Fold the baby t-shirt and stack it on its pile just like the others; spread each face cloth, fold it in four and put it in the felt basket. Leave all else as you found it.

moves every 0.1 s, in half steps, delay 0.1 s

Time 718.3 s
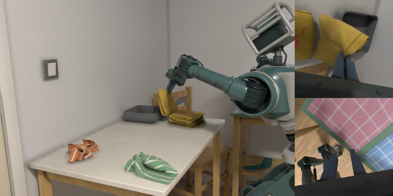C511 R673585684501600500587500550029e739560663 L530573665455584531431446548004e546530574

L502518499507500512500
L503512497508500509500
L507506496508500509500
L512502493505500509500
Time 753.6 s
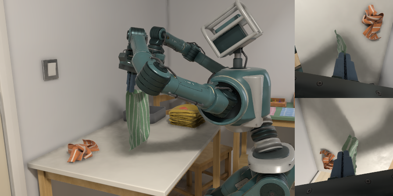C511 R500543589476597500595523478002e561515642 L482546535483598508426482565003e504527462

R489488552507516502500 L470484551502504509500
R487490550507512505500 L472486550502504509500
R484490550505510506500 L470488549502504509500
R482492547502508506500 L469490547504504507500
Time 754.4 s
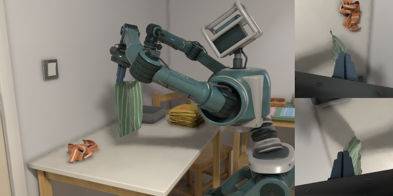C511 R494538610472595511588530464002e565514647 L469541556474596513432472568003e499520481

R478496539502506506500 L470494541504504507500
R477498538504506505500 L471496540502504506500
R476498536504506505500 L471498537502502506500
R479498534502506506500 L472498534502502506500
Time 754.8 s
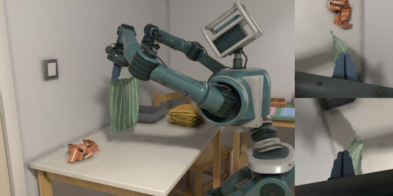C511 R488538619468594515585535460002e565515648 L462540566469594515436467569003e497519490

R479498531501506504500 L475498532502502506500e499492527
R487500519501504502500 L486500520501502504500
hold
hold
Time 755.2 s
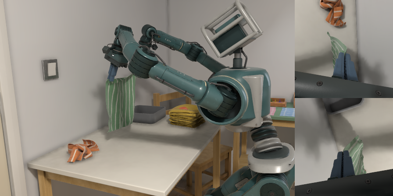C511 R486538624467593517583537458002e565515648 L459540571467593517437465570003e497518494

hold
L500498500
hold
hold
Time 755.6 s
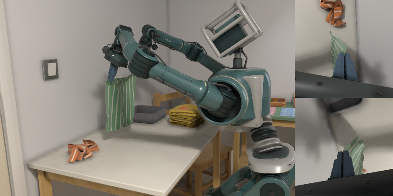C511 R486538624467593517583537459002e565515648 L459540571467593517437465570003e497518494

hold
hold
hold
hold
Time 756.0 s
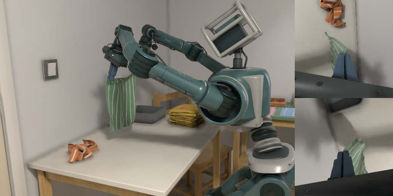C511 R486538624467593517583537459002e565515648 L459540571467593517437465570003e497518494

hold
hold
hold
hold
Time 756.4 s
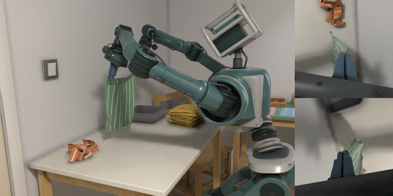C511 R486538624467593517583537459002e565515648 L459540571467593517437465570003e497518494

hold
hold
hold
hold
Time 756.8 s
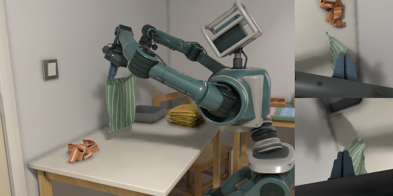C511 R486538624467593517583537459002e565515648 L459540571467593517437465570003e497518494

hold
hold
hold
hold
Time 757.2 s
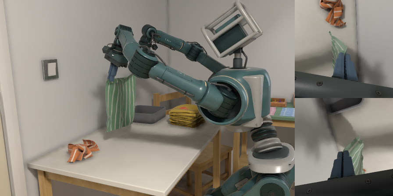C511 R486538624467593517583537459002e565515648 L459540571467593517437465570003e497518494

hold
hold
hold
hold
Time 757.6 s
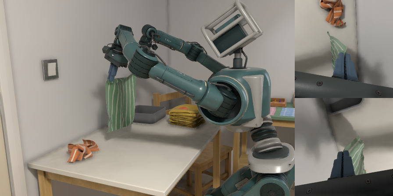C511 R486538624467593517583537459002e565515648 L459540571467593517437465570003e497518494

hold
hold
hold
hold
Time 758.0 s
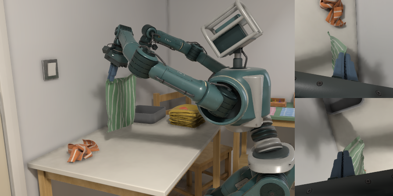C511 R486538624467593517583537459002e565515648 L459540571467593517437465570003e497518494

hold
hold
hold
hold
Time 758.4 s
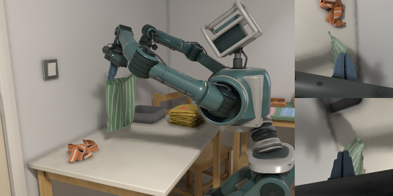C511 R486538624467593517583537459002e565515648 L459540571467593517437465570003e497518494

hold
hold
hold
hold
R482504510501500502500 L481508508501500502500
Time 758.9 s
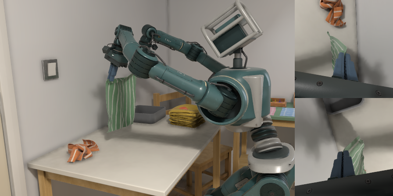C511 R486538624467593517583537459002e565515648 L459540571467593517437465570003e497518494

R466508521 L465514517
R460514524500500503500 L459520519500500503500
R464516520 L463520518501500504500
R472518516501500504500 L470522515
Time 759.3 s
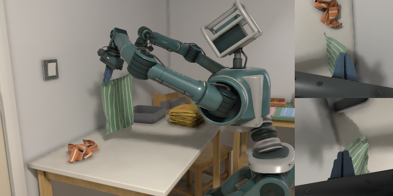C511 R479540628466592517583538459002e563517646 L452543574465592517438464570003e496519498

R476522512 L476524512
R486524509503500503500 L485528507501500504500
R497526503 L494528502
R509532495 L507532496
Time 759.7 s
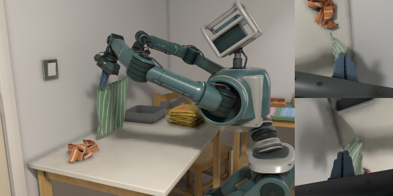C511 R475544630464591518582541459002e561519646 L448548576463591518439462569003e494522500

R519540492 L516538491
R527542488 L524542488
R531544484 L528542487
R533546483497500497500 L530542485499500496500
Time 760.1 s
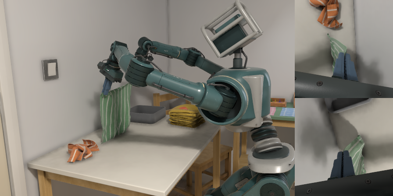C511 R479553628463591519582541460002e563522652 L452556574463591518439461569003e493525495

R534546484496500495500 L531542484498500494500
R537544482496502495500e517506520 L535542483498500494500
R541544481498502494500e515506518 L538542483498500494500
R544544478498500494500 L541542481498500494500
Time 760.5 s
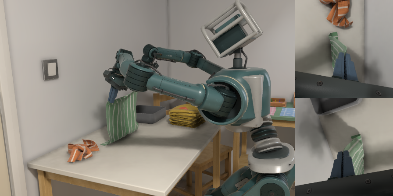C511 R488564623466593517583538458002e567525658 L460567570467593517437465570003e493530488

R546548477498500494500 L543542480498500494500
R547546476498500494500 L543542480498500494500
R547544476496500493500 L543542480498500494500e503510476
R546546477496500493500 L544544478498500494500e505508478
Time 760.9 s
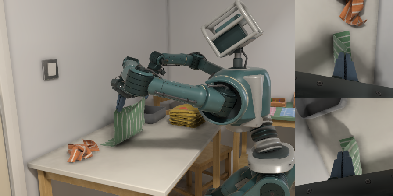C511 R497573619470594515584534458002e569528661 L468575566470594515436468570003e493532484

R546546477498500494500 L543542480498500494500
R544544478496500495500 L541542481498500494500
R543544480495500494500 L541540481496500493500
R543546480496500493500 L541540481
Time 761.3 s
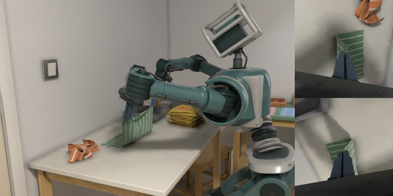C511 R507582614474596513585529457002e571531663 L477584561474596513435472571003e493535479

R543544480498500494500 L540540482498500494500
R540544479498500494500 L540540482496500493500
R540542479498500494500 L537538482496500493500
R541542481496500493500 L537538482496500493500
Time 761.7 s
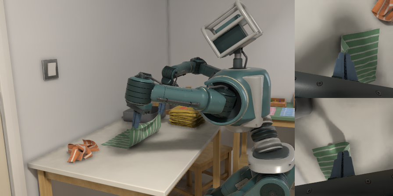C511 R516592609478597511587525457002e572535665 L486593557478597511433477571003e493538476

R539540481496500493500e498508501 L537536482498500494500
R537538482498500494500e497506500 L535536483496502495500
R535536483498500494500e497516503 L534534484496500495500
R533534483496500495500e497518503 L532532486498500494500
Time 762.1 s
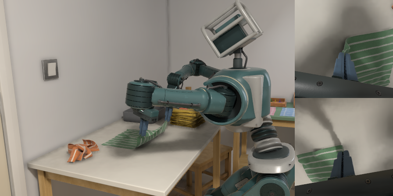C511 R524601605482598509588520456002e571538666 L494601553482598509433482572003e493541474

R531532484496500495500 L531530484498500494500
R530528485498500494500 L530528485498500494500
R527526488498500494500 L527526488
R524524488 L524524488499500496500
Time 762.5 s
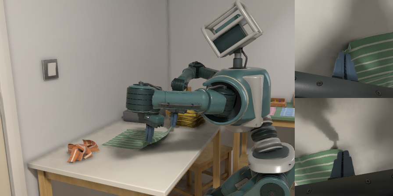C511 R531608602486599507588515456002e570542666 L501608550486599507432485572003e493544472

R522522489499500496500 L522522489499500496500
R522520489 L521520490497500497500
R518518490497500497500 L519516492497500497500e500498503
R510510494 L512510495e500494500
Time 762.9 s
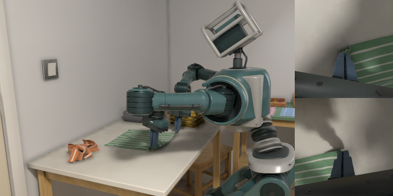C511 R536612599488599506589513456002e569545666 L505612548489599506432488572003e493546472

hold
hold
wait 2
R501500502500500500510 L502500499500500500510
R501500502500502500511 L502500499500500500512
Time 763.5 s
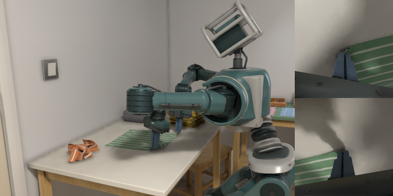C511 R536613599489599505589512456002e569545666 L506613547489599506432488572003e494545472

R502500499
R503498497502500499508 L502498499500500500508
L503498497
R504496499 L503496497
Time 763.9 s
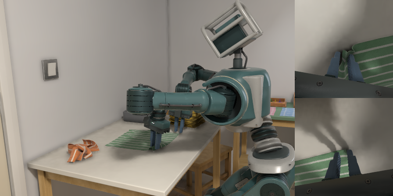C511 R537613599489599506589512455021e569545666 L506613547489599506432488572022e494545472

R507488496499500498500 L506488498499498498500
R509478495499500498504 L509478495497496497503
R509470495499500498500 L512470493497494497500
R509466495497500497500 L512468493500494497500
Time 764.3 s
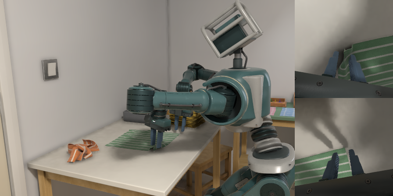C511 R538610598490599505589511455025e569544665 L507610546490599505431490571025e494544471

R505470496499500496500 L506470495500494497500
R496476498499500496503 L496476498499492496500
R480482507497498497500 L480484504499490496500
R462484514499498498500 L467486510500488497503
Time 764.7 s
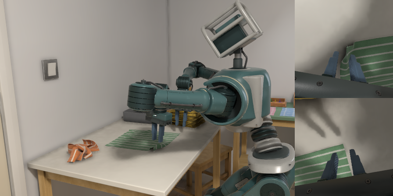C511 R539604597493600504589509455028e570541665 L508604545492600504427492568025e495542470

R446488522500498497500 L450486516499488498500
R431490527500498497500e492496494 L439488520497488497500
R424490530497498497500e489498491 L431492524499488496500
R419490531499498498503e485502489 L427494525500486497500
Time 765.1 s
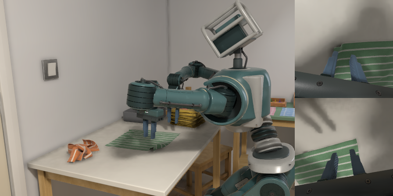C511 R528601602495600503590506457028e569540665 L498601548494600502421494561028e494541472

R421494533499498498500e479508484 L427494525499486498500
R422496532499498498500e476506481 L431496524499488498503
R429498528499498498500e479502481 L437500522499490498500
R435502526e478504480 L441502521499490498500
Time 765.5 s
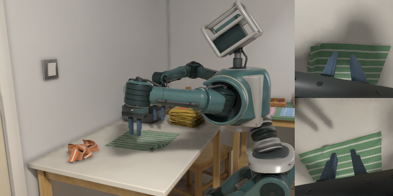C511 R511599609497600502591504458031e566541662 L483599554497600501415496553030e492541478

R437506524500498500500e472510476 L443504519500490500500
R437510524499498498500 L443508519500492500500
R438512523 L443514519500492497500
R443514522500498500500 L449516520500492497500
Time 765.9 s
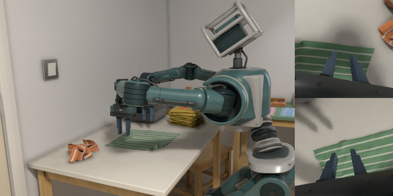C511 R497600614498600501591502459031e560543657 L470600559498600500412498547031e490542485

R446516520502498499500 L453516519500492500500
R455516517 L458518515500492500500
R465518514499500498500 L465518511500494500500
R471518512 L474518509500496500500
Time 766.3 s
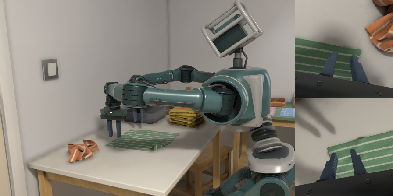C511 R485604619500600501592501460031e554546651 L460604563500600500409500541031e488544493

R478520508 L480520507
R482524507 L482522507
R487524506 L487524506
R491522505 L493524504
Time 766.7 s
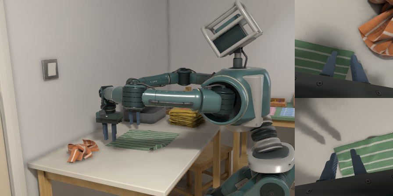C511 R480608621500600500592500460031e551549647 L455608565500600500408500540031e488547497

R496516501 L497516503
hold
hold
hold
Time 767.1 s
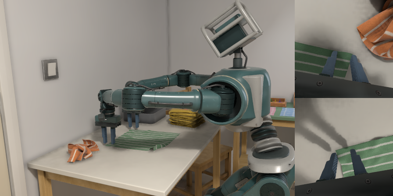C511 R479611621500600500592500460031e550551646 L454611566500600500408500540031e487549498

R500504500 L500502500
R497510497 L500510503
R496516495 L500516506
R496518495 L500516506
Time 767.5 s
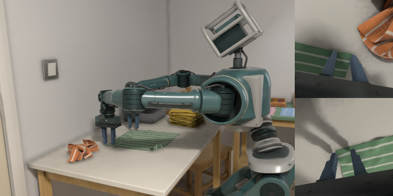C511 R479613621500600500592500460031e550551646 L454613566500600500408500540031e487549498

R497516497 L500512503
R497514497 L501510502
R497510497 L501510502
R499510498
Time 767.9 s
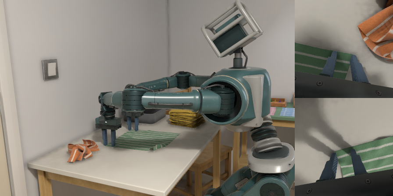C511 R478615620500600500592500460031e549553645 L454615567499600500408499539031e487550499

L501510502499500498500
R499508498 L501508502
R499508498500498500496 L501508502500500500496
R502506499 L503508500
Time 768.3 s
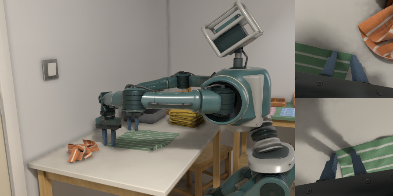C511 R478615620500600500592500460030e549553644 L454615567500600500408500539031e487550500

R503506497500500500496 L504508499499500498496
R506506498 L506508498
R504506499500500500496 L506506498500500500496
R504506499 L506506498
